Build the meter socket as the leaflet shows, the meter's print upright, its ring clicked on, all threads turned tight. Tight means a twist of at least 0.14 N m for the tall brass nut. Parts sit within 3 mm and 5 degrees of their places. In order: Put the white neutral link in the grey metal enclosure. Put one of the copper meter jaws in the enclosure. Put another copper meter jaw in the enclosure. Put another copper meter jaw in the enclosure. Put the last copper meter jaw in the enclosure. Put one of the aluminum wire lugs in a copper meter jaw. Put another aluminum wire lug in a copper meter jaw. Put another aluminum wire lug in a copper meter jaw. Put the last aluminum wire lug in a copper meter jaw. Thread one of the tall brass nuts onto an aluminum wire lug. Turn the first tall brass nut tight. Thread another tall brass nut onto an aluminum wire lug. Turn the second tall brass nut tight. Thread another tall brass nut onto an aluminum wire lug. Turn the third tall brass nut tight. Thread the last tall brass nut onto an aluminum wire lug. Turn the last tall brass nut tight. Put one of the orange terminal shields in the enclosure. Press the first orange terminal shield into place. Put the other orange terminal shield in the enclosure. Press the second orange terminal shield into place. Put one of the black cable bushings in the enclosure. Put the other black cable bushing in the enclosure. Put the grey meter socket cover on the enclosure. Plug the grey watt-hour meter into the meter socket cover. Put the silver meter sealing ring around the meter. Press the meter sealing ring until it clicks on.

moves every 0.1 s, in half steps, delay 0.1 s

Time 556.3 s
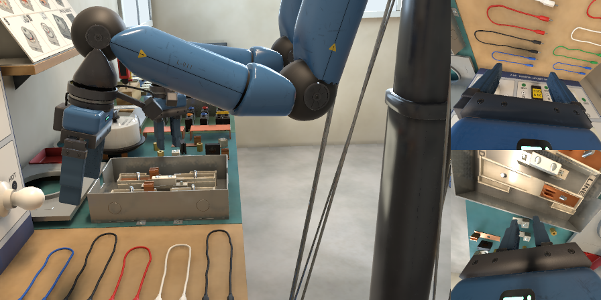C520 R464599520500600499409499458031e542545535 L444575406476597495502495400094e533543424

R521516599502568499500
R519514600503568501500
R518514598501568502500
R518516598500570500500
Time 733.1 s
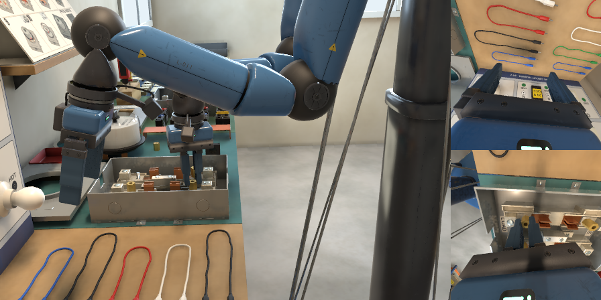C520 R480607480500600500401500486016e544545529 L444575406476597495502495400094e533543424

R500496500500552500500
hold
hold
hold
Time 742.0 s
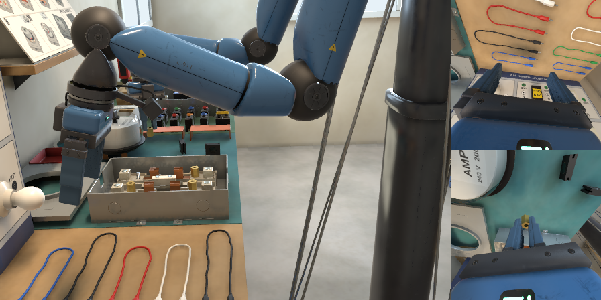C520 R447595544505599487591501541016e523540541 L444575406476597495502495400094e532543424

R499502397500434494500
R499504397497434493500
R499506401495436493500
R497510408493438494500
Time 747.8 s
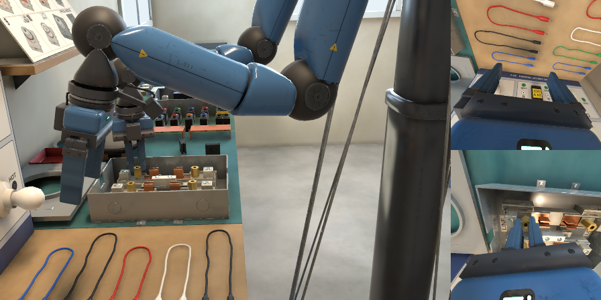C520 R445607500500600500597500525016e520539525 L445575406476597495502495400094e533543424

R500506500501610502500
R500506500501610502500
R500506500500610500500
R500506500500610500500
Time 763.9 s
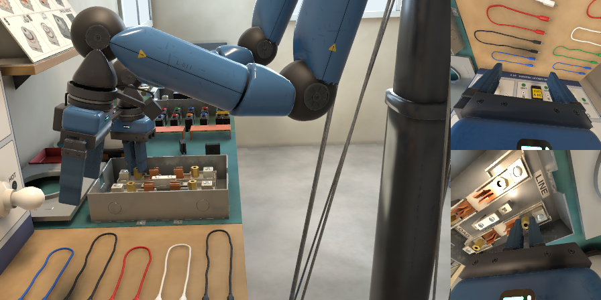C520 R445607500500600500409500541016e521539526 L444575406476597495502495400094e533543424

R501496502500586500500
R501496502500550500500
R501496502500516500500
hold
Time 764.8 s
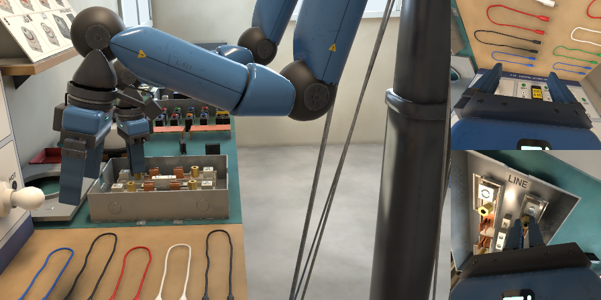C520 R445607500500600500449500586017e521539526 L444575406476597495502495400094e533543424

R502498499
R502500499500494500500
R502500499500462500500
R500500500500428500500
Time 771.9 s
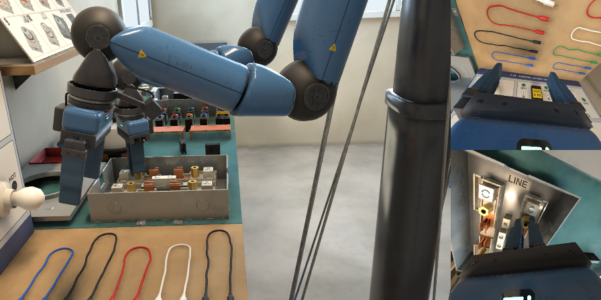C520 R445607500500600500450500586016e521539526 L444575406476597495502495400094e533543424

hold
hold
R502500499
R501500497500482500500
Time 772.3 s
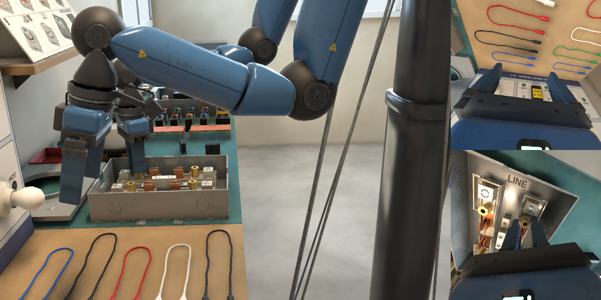C520 R445607501500600500450500586025e521539526 L444575406476597495502495400094e532543424

R501500497500456500500
R500500500500430500500
R501498502500408500500
R501498502500398500500
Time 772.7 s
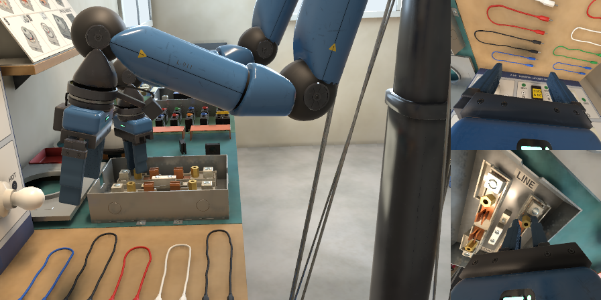C520 R445607500500600500425500567025e521539526 L444575406476597495502495400094e533543424

R500500500500394500500
R500500500500394500500
R500500500500394500500
R500500500500394500500
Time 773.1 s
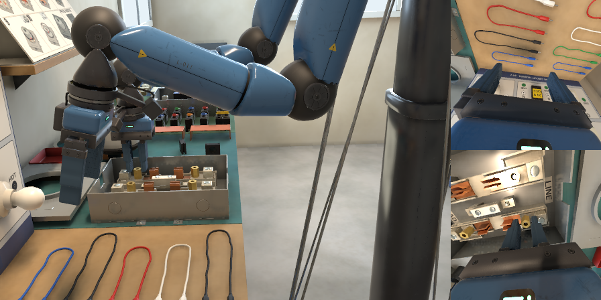C520 R445607501500600500400500493025e521539526 L444575406476597495502495400094e533543424

R500498500500394500500
R500498500500394500500
R502500499500394500500
R502500499500394500500
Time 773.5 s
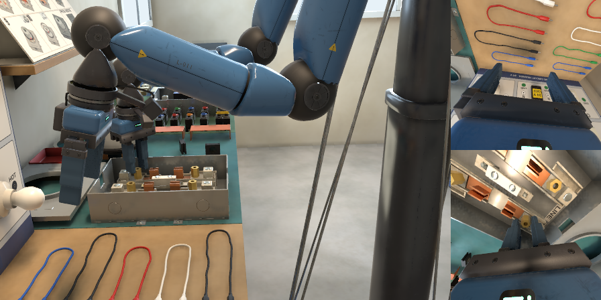C520 R445607501500600500429500429025e521539526 L444575406476597495502495400094e533543424

R500500500500394500500
R500500500500394500500
R500498500500394500500
R500498500500394500500
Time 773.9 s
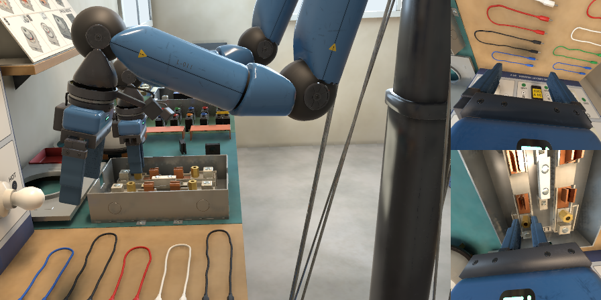C520 R445607500500600500513500401025e521539526 L444575406476597495502495400094e533543424

R500500500500394500500
R500500500500396500500
R500500500500396500500
R501500502500402500500
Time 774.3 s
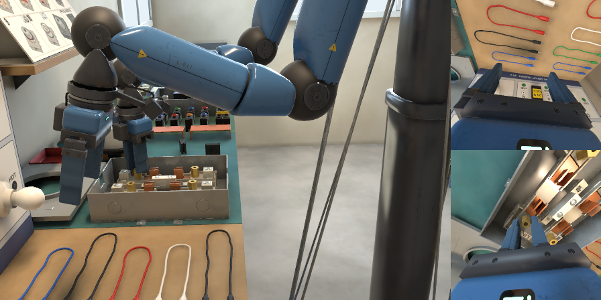C520 R445607500500600500581500441025e521539526 L444575406476597495502495400094e533543424

R501498502500418500500
R502498499500444500500
R502500499500474500500
R500500500
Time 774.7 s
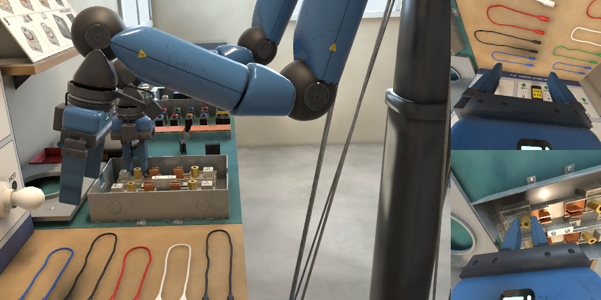C520 R445607501500600500600500495025e521539526 L444575406476597495502495400094e533543424

hold
R500500500500502500475
hold
hold
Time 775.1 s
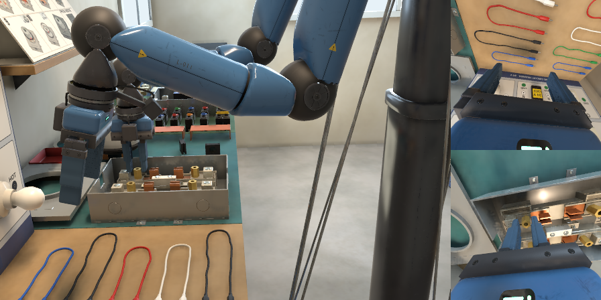C520 R445607501500600500600500501025e520539526 L444575406476597495502495400094e533543424

hold
R500498500
hold
R500498500501516502500
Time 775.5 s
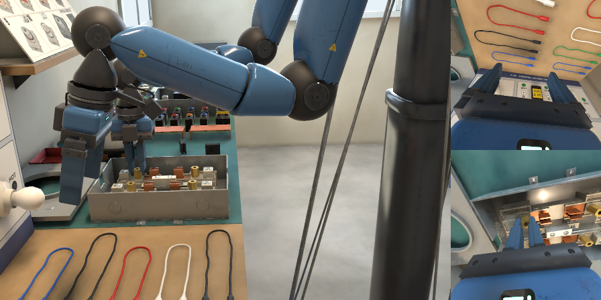C520 R445607501500600500600500501016e520539526 L444575406476597495502495400094e533543424

R500498500501546502500
R500498500500574500500
R500498500500594500500
R500498500500606500500
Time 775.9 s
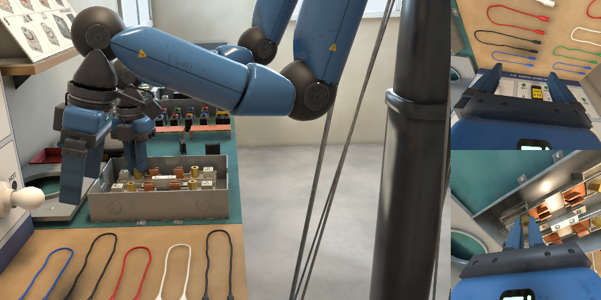C520 R445607501500600500592500460016e521539526 L444575406476597495502495400094e533543424

R500498500500608500500
R500498500500608500500
R500498500500608500500
R500498500500608500500
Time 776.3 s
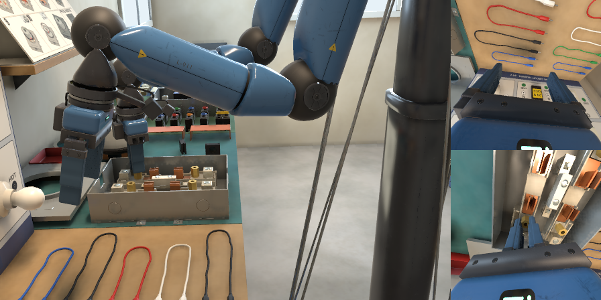C520 R445607501500600500532500405016e521539526 L444575406476597495502495400094e533543424

R500498500500608500500
R500498500500608500500
R500498500500608500500
R500498500500608500500
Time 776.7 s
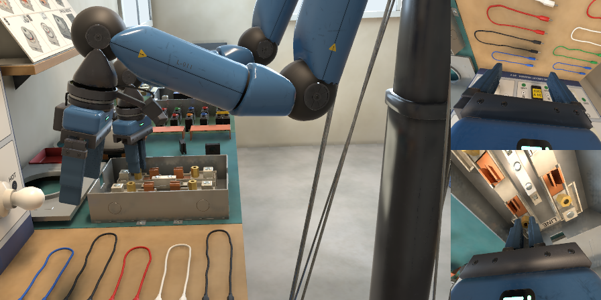C520 R445607500500600500461500408016e521539526 L444575406476597495502495400094e533543424

R500498500500608500500
R500498500500608500500
R500498500500608500500
R500498500500608500500
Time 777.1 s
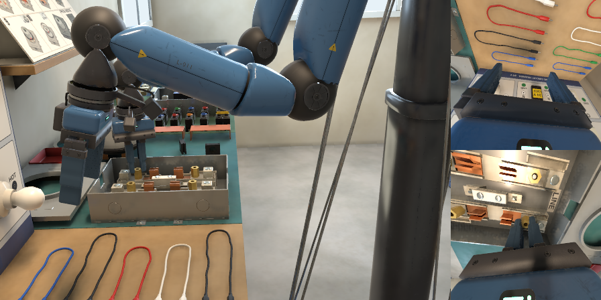C520 R445607500500600500406500466016e521539526 L444575406476597495502495400094e533543424

R501498502500608500500
R501498502500600500500
R501498502500586500500
R500498500500562500500
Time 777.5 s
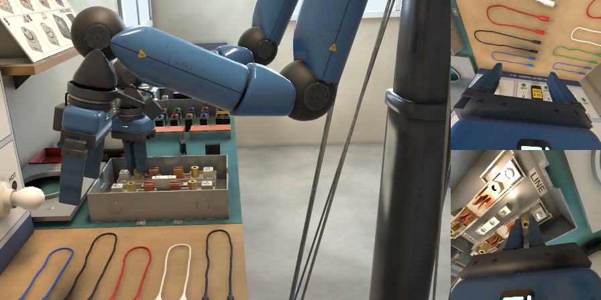C520 R445607500500600500413500550016e521539526 L444575406476597495502495400094e533543424

R500498500500532500500
hold
hold
R500498500500504500510
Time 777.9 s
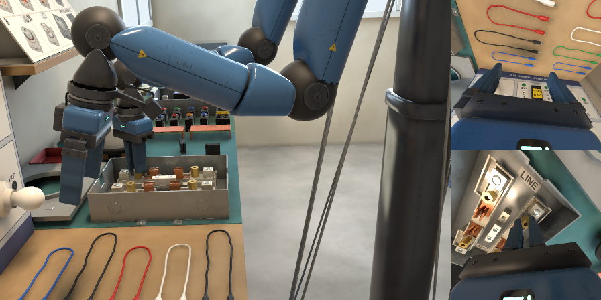C520 R445607500500600500424500565016e521539526 L444575406476597495502495400094e533543424

R501498502500504500509
hold
hold
R502498499
hold
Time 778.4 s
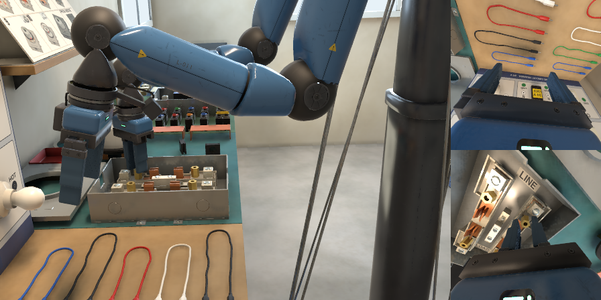C520 R445607501500600500425500566025e521539526 L444575406476597495502495400094e532543424

hold
R500500500
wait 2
R500484504500502500500
R502470514500506500540
R502470536500512500540
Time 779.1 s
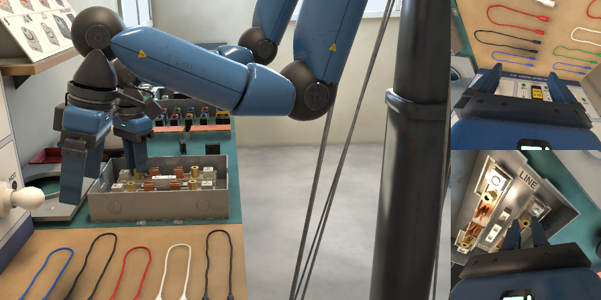C520 R445606501500600500426500567025e521539526 L444575406476597495502495400094e533543424

R501476560500516500540
R502486585500520500540
R504494600502524499530
R504498606502524499500
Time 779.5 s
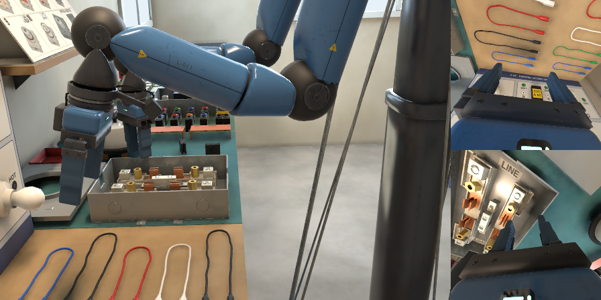C520 R446600514500600500434500575057e524541530 L444575406476597495502495400094e533543424

R502502607500524500500
R502506607500524500500
R502508607502524499500
R502510607502524499500
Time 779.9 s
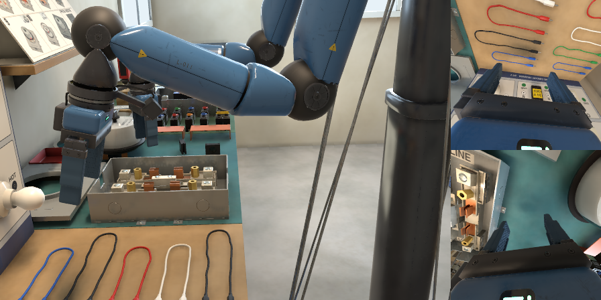C520 R446601534500600499448500585072e526542537 L444575406476597495502495400094e533543424

R502512607500524500500
R502512607500524500500
R502510607502522499500
R502512607503522501500
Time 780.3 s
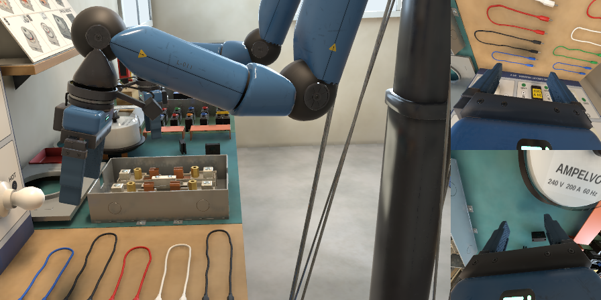C520 R447603561500600499467501594072e524541544 L444575406476597495502495400094e533543424

R502514607503524501500
R501514605502524499500
R501512603500522500500
R501512594500520500500
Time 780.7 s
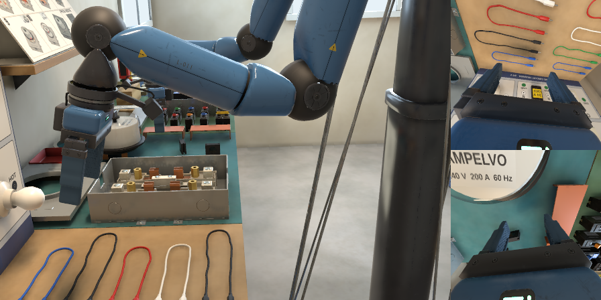C520 R447607585500600500484500599072e519538553 L444575406476597495502495400094e533543424

R502512579503518501500
R502510558503514501500
R501508539500510500500
R501506519
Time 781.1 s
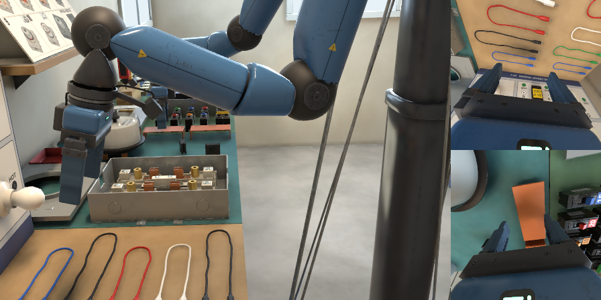C520 R448609602500600500497500600072e514533562 L444575406476597495502495400094e533543424

R500504504
hold
R499500498
hold
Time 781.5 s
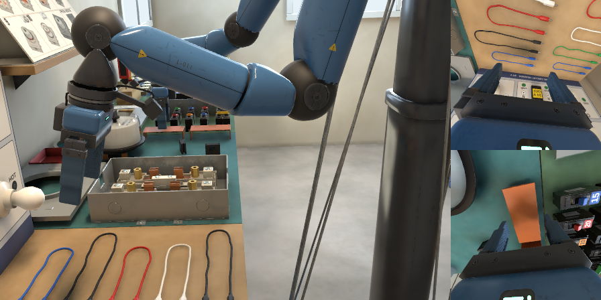C520 R448611605500600499500501600072e513531564 L444575406476597495502495400094e533543424

hold
hold
R500512500
R497522499
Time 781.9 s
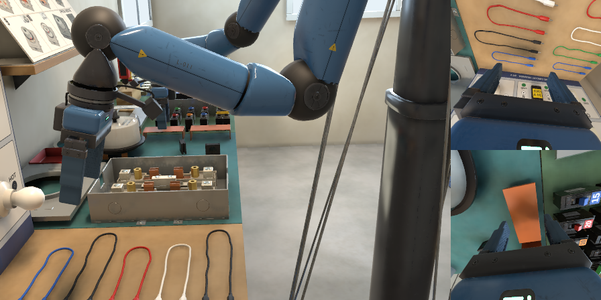C520 R448611605500600500500500600072e513531564 L444575406476597495502495400094e533543424

R497524499
R497524499
hold
R500502500
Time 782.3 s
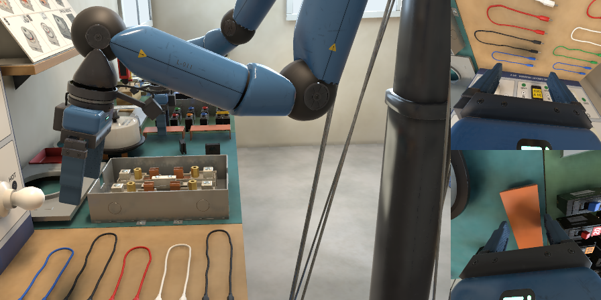C520 R447617605500600500500500600072e510530565 L444575406476597495502495400094e533543424

hold
R502500499503500501497
hold
R500500500500500500500
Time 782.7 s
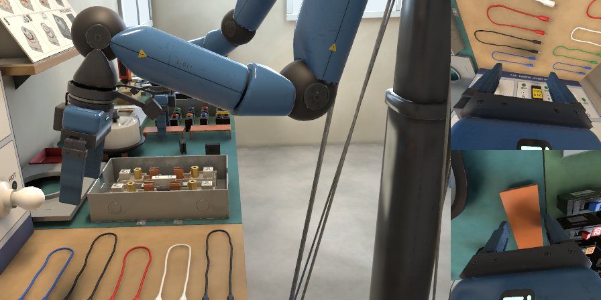C520 R447617605500600501500499600072e511530565 L444575406476597495502495400094e533543424

R498500501500500500497
hold
R500498500500500500497
R502498499
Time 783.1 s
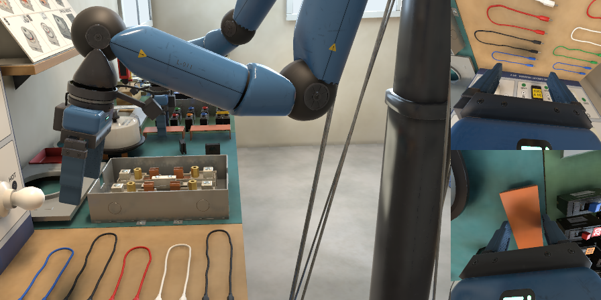C520 R447617605500600501500499600066e511530565 L444575406476597495502495400094e533543424

R502500499500500500497
hold
R500498500500500500497
hold
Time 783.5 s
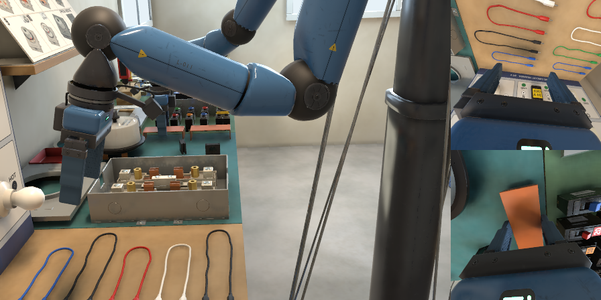C520 R447617605500600501500499600060e511530565 L444575406476597495502495400094e533543424

R500500500500500500497
hold
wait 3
R500480500500496500500
R502458499500492500500
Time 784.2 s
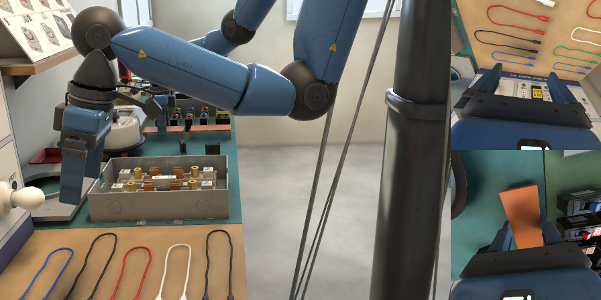C520 R447616605500600501500499600057e511530565 L444575406476597495502495400094e533543424

R503438492500484500500
R505422485500478500500
R508412471499472498500
R512412456499466498500
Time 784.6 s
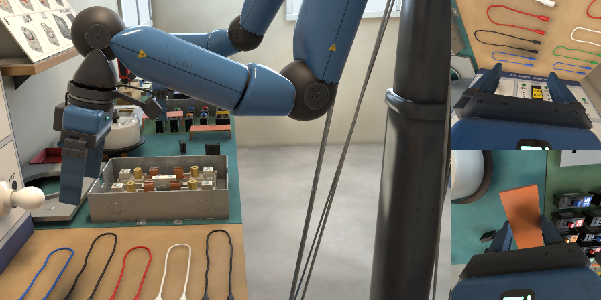C520 R448601603499600501486499599057e515534562 L444575406476597495502495400094e532543424

R515422440499464498500
R517438424497464499500
R518456411497464499500
R518472400500464500500
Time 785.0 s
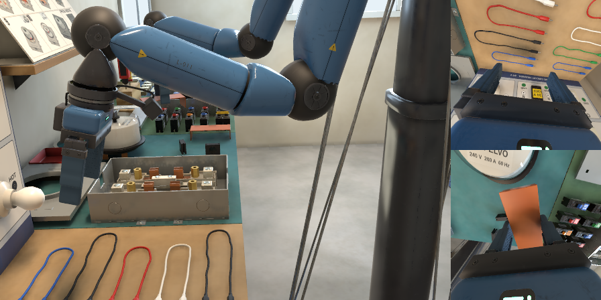C520 R451585588500600500460500592057e521538554 L444575406476597495502495400094e532543424

R515486393500466500500
R510496392499468498500
R506502392499470498500
R503504391497470499500
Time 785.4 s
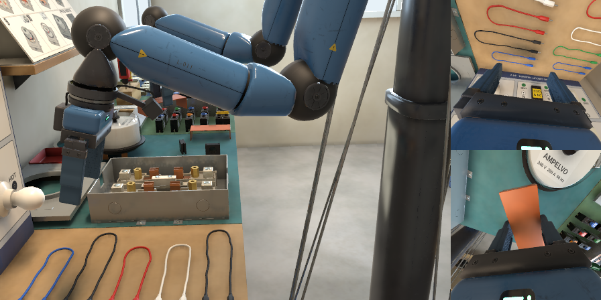C520 R453583568500600501440499580057e528542545 L444575406476597495502495400094e532543424

R500504392497468499500
R495506392500468500500
R491506393500468500500
R490508394497468499500
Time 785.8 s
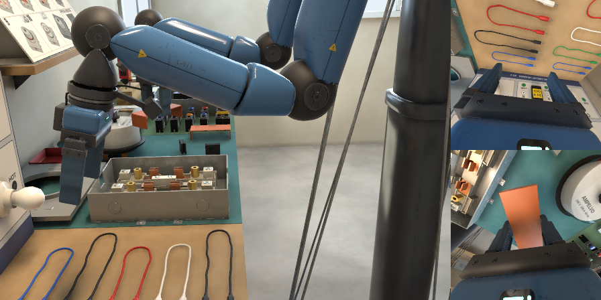C520 R453584541500600501421499561057e531543539 L444575406476597495502495400094e532543424

R485512394497468499500
R479514394498468501500
R475516396498466501500
R474520398498466501500
